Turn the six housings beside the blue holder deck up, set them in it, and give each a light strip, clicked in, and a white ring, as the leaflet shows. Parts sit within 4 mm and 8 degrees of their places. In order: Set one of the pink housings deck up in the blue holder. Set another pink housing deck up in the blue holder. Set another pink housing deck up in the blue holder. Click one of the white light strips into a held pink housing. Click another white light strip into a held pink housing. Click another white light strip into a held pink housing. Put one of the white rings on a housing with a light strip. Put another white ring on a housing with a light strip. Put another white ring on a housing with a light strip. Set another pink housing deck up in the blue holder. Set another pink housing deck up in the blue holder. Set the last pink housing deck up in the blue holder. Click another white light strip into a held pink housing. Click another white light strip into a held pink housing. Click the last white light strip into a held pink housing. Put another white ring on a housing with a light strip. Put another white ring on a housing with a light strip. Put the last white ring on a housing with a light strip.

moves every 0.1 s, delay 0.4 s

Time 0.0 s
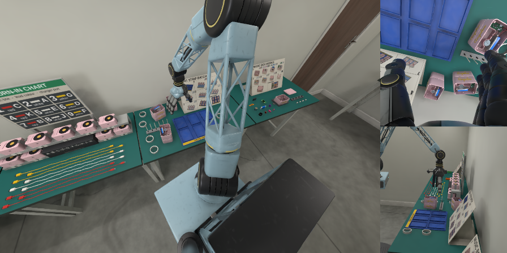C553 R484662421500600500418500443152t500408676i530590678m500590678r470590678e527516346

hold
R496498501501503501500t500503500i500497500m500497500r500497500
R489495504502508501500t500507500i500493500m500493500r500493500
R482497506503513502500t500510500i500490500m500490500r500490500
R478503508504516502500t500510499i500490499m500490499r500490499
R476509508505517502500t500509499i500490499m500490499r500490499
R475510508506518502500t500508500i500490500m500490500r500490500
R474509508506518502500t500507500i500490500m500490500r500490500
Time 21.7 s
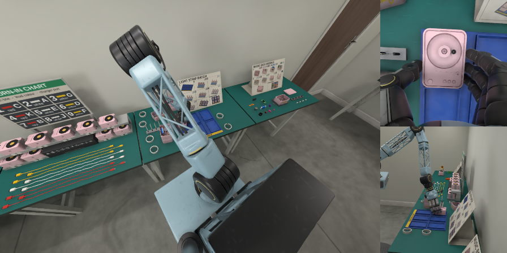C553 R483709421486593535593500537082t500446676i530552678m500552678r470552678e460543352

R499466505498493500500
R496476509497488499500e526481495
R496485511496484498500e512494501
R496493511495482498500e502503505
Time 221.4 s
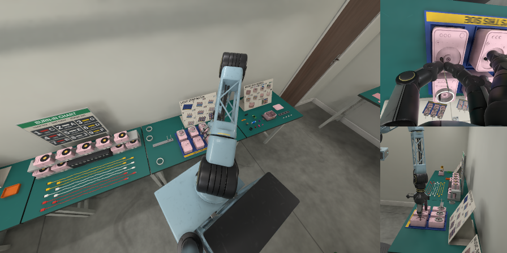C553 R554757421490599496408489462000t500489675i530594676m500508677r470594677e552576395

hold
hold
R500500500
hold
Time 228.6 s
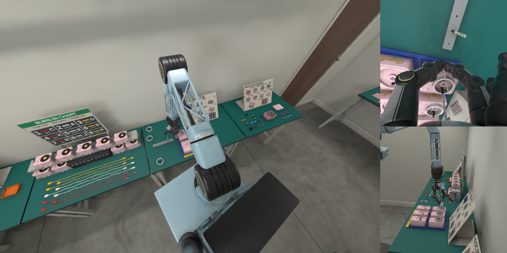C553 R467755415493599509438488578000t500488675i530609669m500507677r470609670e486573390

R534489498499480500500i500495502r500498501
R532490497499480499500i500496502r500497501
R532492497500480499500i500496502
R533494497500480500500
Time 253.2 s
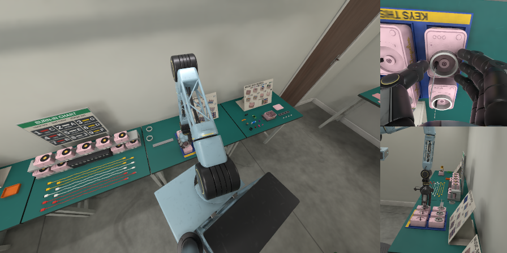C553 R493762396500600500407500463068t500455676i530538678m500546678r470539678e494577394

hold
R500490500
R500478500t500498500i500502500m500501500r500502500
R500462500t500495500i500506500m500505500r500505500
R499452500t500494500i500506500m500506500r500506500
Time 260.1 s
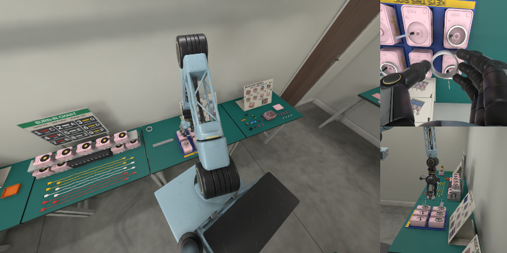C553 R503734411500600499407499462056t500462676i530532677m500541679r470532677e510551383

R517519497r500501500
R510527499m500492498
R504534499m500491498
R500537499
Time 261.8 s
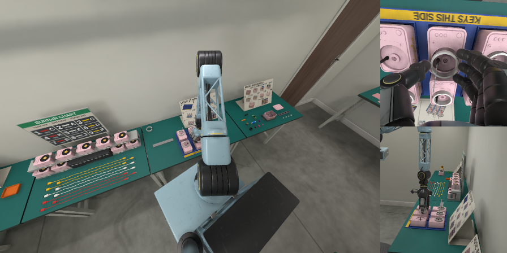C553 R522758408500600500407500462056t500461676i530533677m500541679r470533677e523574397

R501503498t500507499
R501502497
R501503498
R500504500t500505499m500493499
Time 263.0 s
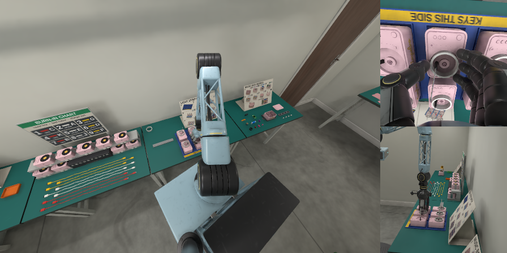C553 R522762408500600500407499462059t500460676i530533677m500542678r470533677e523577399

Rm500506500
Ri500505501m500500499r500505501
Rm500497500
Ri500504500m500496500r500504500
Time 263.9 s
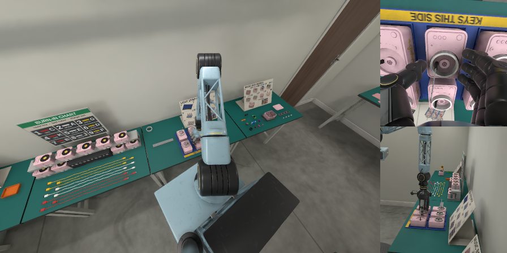C553 R522762407500600500407499462070t500453676i530545678m500547678r470545678e523577399

R500490500
R500479500t500498500i500501500m500502500r500501500
R500463500t500495500i500505500m500505500r500505500
R499451500t500494500m500506500
R497446500
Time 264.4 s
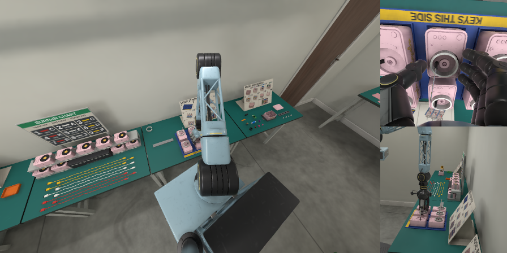C553 R522760407500600500407500462068t500453676i530545678m500545678r470545678e523576398

R494449501i500502500r500502500e493454472
R486458504500500500500e486463475
R477467507e480473480
R468479510500500500500e474485486
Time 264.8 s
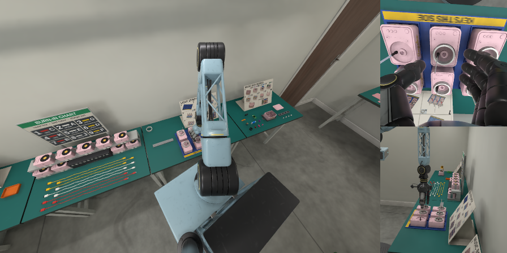C553 R522745408500600500407500463077t500449676i530549678m500549678r470549678e523564392

R461489513e469494492
R453499515501500500500e463504497
R447504517501500501500e460509499
R445508517501500501500e459513500
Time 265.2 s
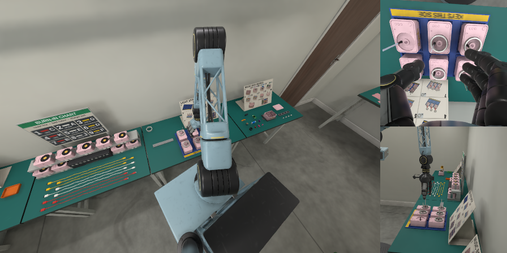C553 R513728410499600501407500463080t500448676i530550678m500550678r470550678e516547381

R445509517
R445509517502500501500
R446510516
R446511517
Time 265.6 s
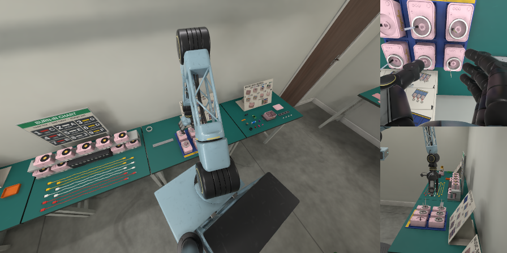C553 R495728416499600501407499463080t500448676i530550678m500550678r470550678e504548380

R446512517502500500500
R446513517
R447513516502500501500
R448514516
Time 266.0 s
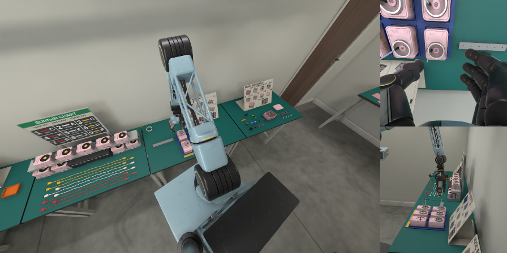C553 R470733424498600503407500463080t500448676i530550678m500550678r470550678e483557380

R447515516502500501500e465527495
R446516516e465530494
R446516516502500501500e468531494
R449517517502500501500e471534495
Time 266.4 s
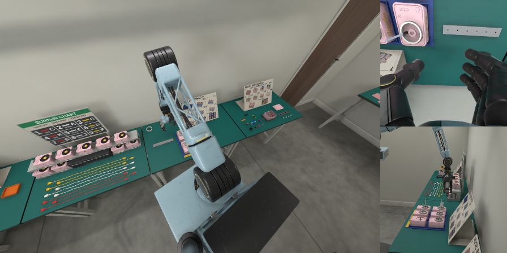C553 R447739432498600505407500463080t500448676i530550678m500550678r470550678e468567378

R449518516e472536494
R448519516502500501500e474539495
R448520516e475541494
R448520516502500501500
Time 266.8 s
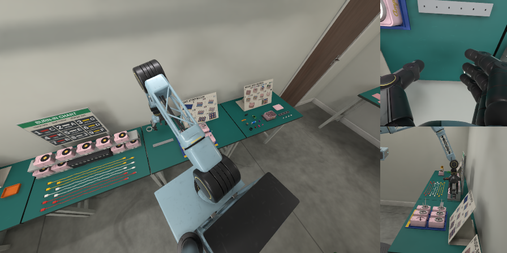C553 R428745438498600506407500463080t500448676i530550678m500550678r470550678e458577376

R450521516502499501500
R459522514
R469522510502500502500
R484515506
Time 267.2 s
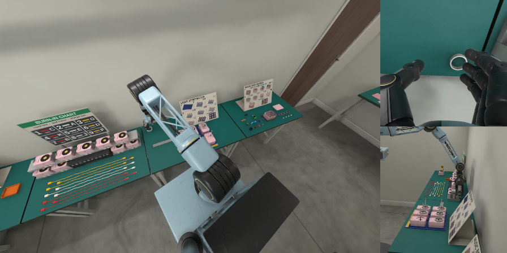C553 R406753445498600508407501463080t500448676i530550678m500550678r470550678e446594374

hold
hold
R501499500
R500501500500500500500
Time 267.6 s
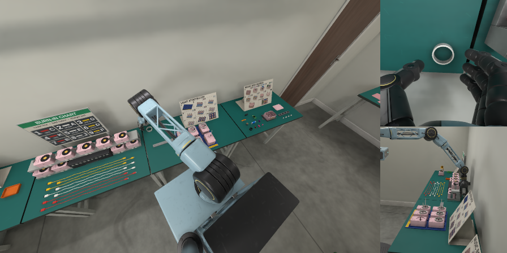C553 R390763450497600509407500463080t500448676i530550678m500550678r470550678e439615372

R502509501
R504518501t500502500i500498500m500498500r500498500
R505525502t500505500i500495500m500495500r500495500
R503526502t500509500i500491500m500491500r500491500
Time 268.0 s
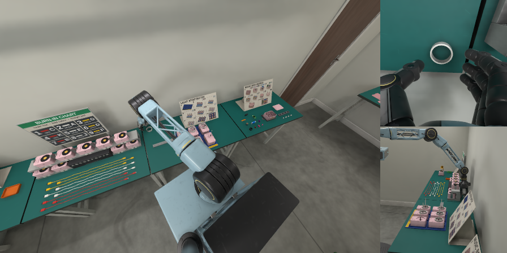C553 R390763450496599510407500463080t500448676i530550678m500550678r470550678e439615373

R502521501t500511500i500489500m500489500r500489500
R501513500t500507500i500495500m500494500r500495500
R500505500m500498500
Rt500506499i500497499m500497500r500496499
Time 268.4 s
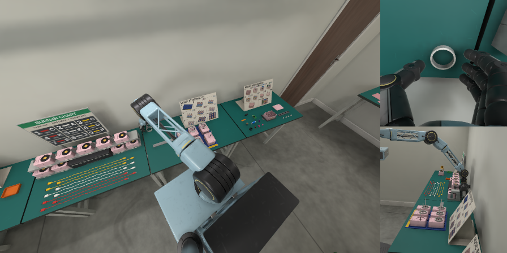C553 R391772451496599510407500463072t500451676i530546678m500546678r470546678e440624374

Rt500509498i500495499m500495499r500495499
hold
Rt500508499i500496500m500493500r500496500
Ri500497500m500491499r500497500
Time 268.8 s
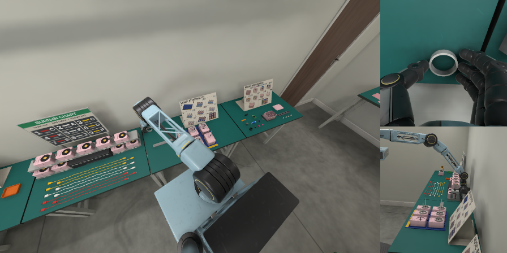C553 R391775451496599510407500463060t500458676i530540678m500541678r470540678e441627374

Rt500507499i500497500r500497500
Rt500507499i500497500m500490499
R501498500t500508499m500489499r500498500
R506485499
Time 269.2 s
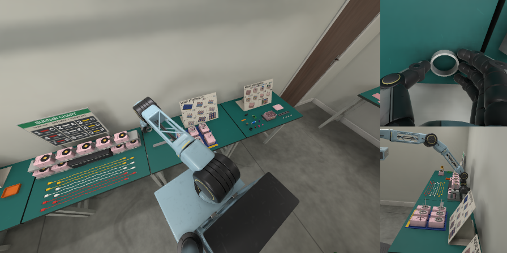C553 R391775451496599510407500463057t500461675i530535677m500541678r470534678e441627374

R513470498
R527465496500499500500t500507499m500490499
R542471493t500505499m500491499e512450505
R550475492498500499500t500504499i500501500r500501500
R551475491
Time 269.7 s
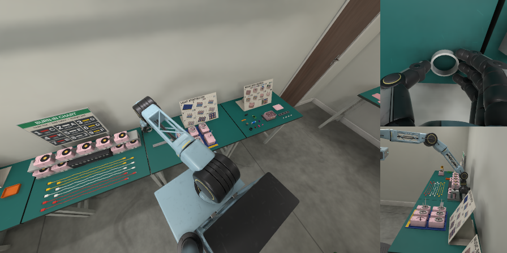C553 R392773450496599510407500463057t500462676i530532677m500542679r470532678e441624374

R551475491t500503499
R552477491
R552478492498500499500t500505499m500490498
R551478491t500507499i500499500m500490498r500499500
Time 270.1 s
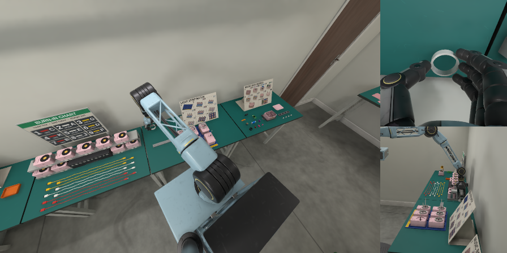C553 R410759448496599509407500462057t500461676i530532677m500542679r470532677e448597377

R552479491498500499500t500508499m500490498
R552480492m500490498
R553482492498500499500
R552483492t500507499m500491498
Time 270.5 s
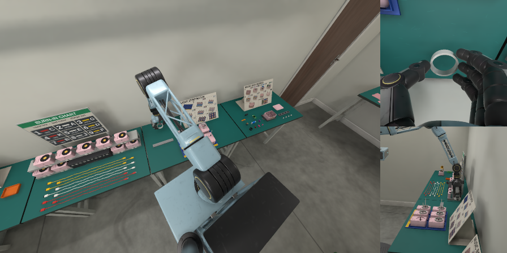C553 R429750444496600509407500462057t500460676i530533677m500541679r470533678e458585380

R553483491498500499500t500506499e532476503
R553484491t500505499i500501500m500492498r500501500
R554486491m500492499
R554487491498500499500t500504499
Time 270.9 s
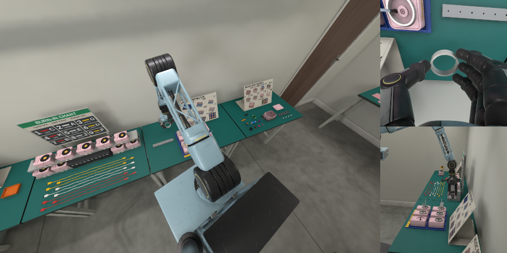C553 R453741440497600507407500462057t500461676i530532677m500541679r470532677e475569383

R554488491m500490498
R554489491t500505499
R554490491499500499500t500507499i500499500m500489498r500499500
R555491491t500508499
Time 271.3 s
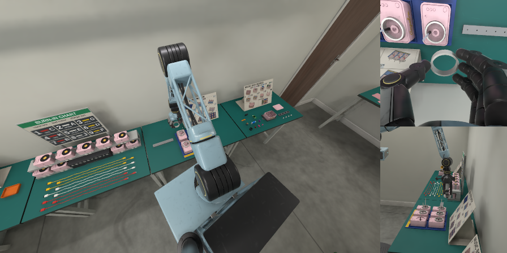C553 R475735436498600506407500462057t500461676i530532677m500542678r470532678e491560384

R555492491498500499500
R555493490
R555494491t500507499m500491499e537491498
R556495491t500506499
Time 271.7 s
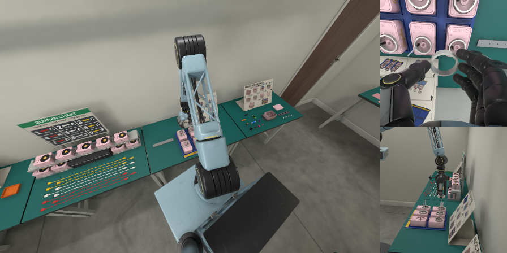C553 R495731432498600504408500462057t500461676i530533677m500541678r470532678e503555385

R555496490498501499500i500501500m500492499r500501500
R554498490t500505499
R548503491t500504499
R542508493
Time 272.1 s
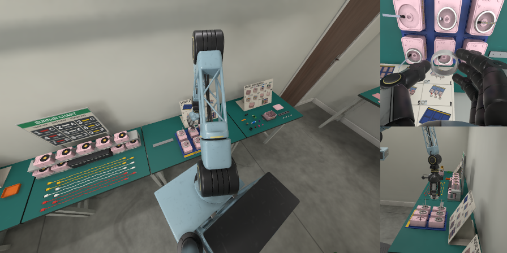C553 R518728428499600503408500462057t500461676i530532677m500541678r470532677e520550384

R533514494499500499500t500505499m500490498
R526519495t500506499r500499500
R516526495t500507499i500499500
R510530497m500490499
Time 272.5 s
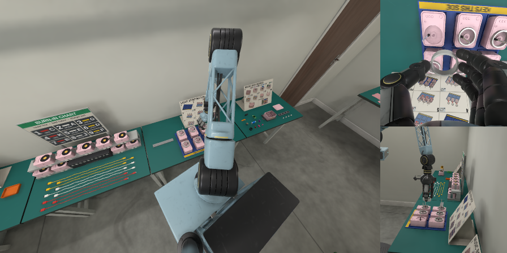C553 R542728424499600501407500463057t500461676i530532677m500541678r470532678e539550383

R503535498
R499538499m500491499
R497538498t500506499
R498535499t500505499i500501500m500491499r500501500
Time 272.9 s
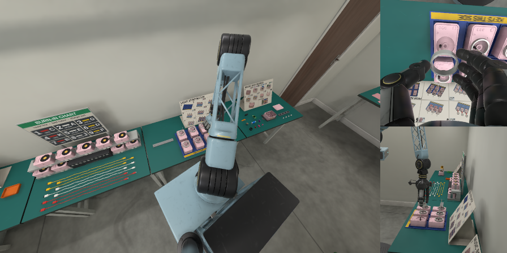C553 R551735422500600500407500463057t500461676i530532677m500541678r470532678e545556386

R498526499
R499516499t500504499m500492498
R499507499
Rm500490498
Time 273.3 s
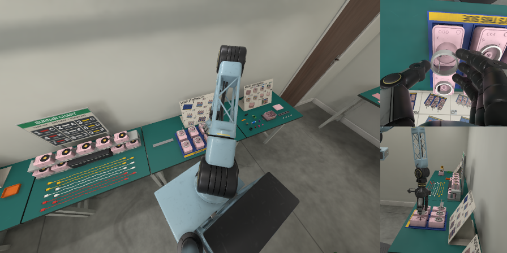C553 R552750421500600500407500463057t500461676i530532677m500541678r470532677e547569393

R500500500t500507499r500499500
Rt500509499i500499500m500490499
hold
R498501497r500499500
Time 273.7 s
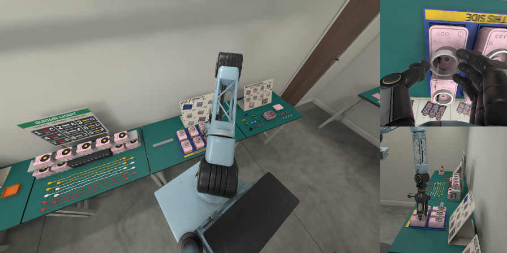C553 R551759421500600500407500462057t500460676i530533677m500541678r470532678e547576397

R497503495t500506499m500490499
R498504496t500504499i500501500m500491498r500501500
R499504499t500503499r500502500
R500503502t500502499i500502500m500492499
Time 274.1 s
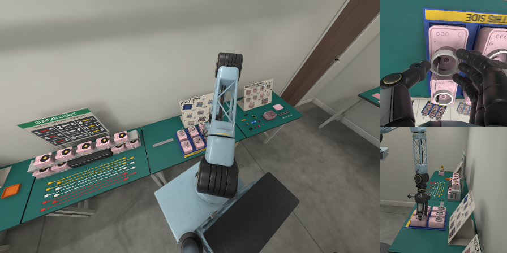C553 R551759420500600500407500462057t500462676i530532677m500542678r470532677e547576396

R499502502
R499503501t500506499i500499500m500491499r500499500
R499505500m500493499
R500504500t500502500i500499500m500498500r500499500
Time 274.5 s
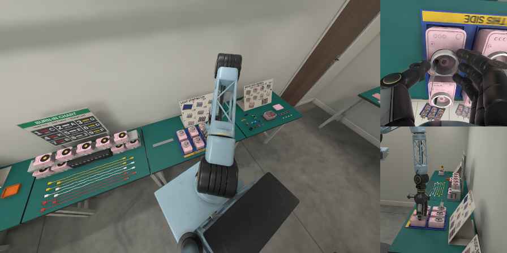C553 R550760420500600500407500462057t500460676i530533677m500541678r470533678e546577397

Rt500499500i500501500m500501500r500501500
Ri500502500r500502500
Rt500499500m500501500
Rt500498500i500502500m500501500r500502500
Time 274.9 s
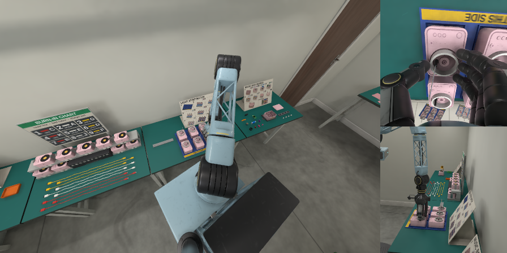C553 R550762420500600500407500462057t500460676i530532677m500541678r470532678e546579398

Rt500496500i500504500m500504500r500504500
Rt500494500i500509500m500508500r500509500
Ri500509501r500509501
Rt500497500m500502500
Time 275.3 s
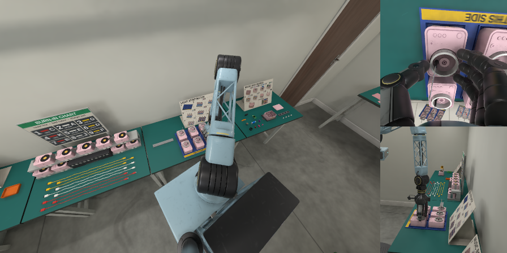C553 R550762420500600500407500462060t500459676i530534677m500542678r470534678e546579398

Rm500498500r500504500
Ri500503500m500497500
Rm500497500
Ri500501500
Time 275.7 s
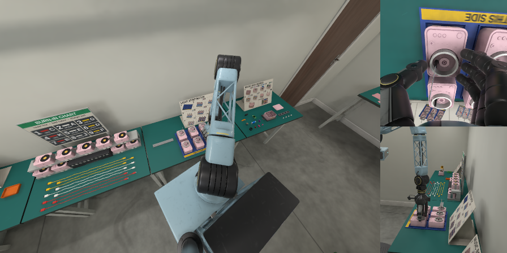C553 R550762420500600500407500462072t500454676i530542678m500549678r470543678e546579398

hold
R500498500
R500487500
R501474500t500498500i500501500m500501500r500502500
R505461500t500494500i500505500m500504500r500505500e501465484
R512455502t500491500i500508500m500508500r500508500e504461480
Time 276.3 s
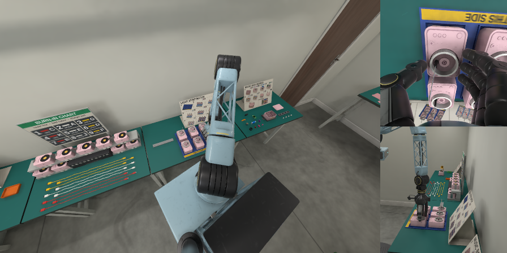C553 R550762420500600500407500462069t500454676i530545678m500545678r470545678e546579398

R522457503t500489500i500511500m500511500r500510500e512465479
R531464505t500488500i500512500m500512500r500511500e520473480
R541472506t500488500i500512500m500512500r500512500e528481482
R549478508t500489500i500510500m500510500r500510500e533488483
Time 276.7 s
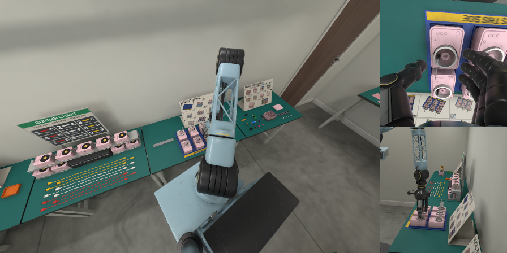C553 R552750420500600501407501462073t500451676i530547678m500547678r470547678e546570394

R553480509e534492484
R554481509e534494484
R555481509e532495484
R553483508r500501500e530498485
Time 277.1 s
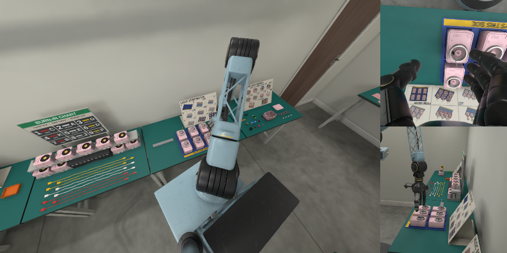C553 R566736422500600500407500462100t500438676i530561679m500561679r470561678e554558385

R545491506e525503490
R533499505e519507496
R517502503e510507500
R506501502500500500500e502502500
